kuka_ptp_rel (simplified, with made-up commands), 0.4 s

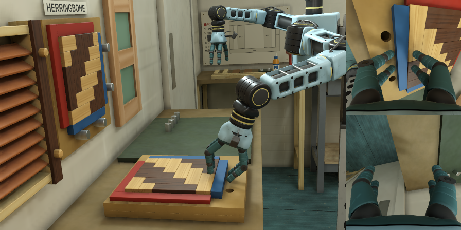R joints 106 45 -93 94 102 -98 -40, 493 -195 249, 0 0 -100, 0 100 0, 112, tips 19 -66 131, 19 66 131, -19 66 131, -19 -66 131. L joints 99 129 -107 86 -83 60 -35, 211 707 70, 37 9 -93, 91 17 38, 36, tips 18 26 131, 19 -26 131, -19 -26 131, -19 26 131. Torso joints 747. Base. Camera -84 1612 462, 41 -88 -24, -91 -41 -7

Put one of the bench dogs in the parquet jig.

R: PTP_REL {A1 -0.22, A2 -0.07, A3 -0.13, A4 0.00, A5 -0.17, A6 0.25, A7 0.02}
L: PTP_REL {A1 -3.51, A2 -1.33, A3 3.09, A4 14.78, A5 -6.78, A6 1.95, A7 18.29}
L: GRIP(36.2)
SET_torso({t1 2.2})
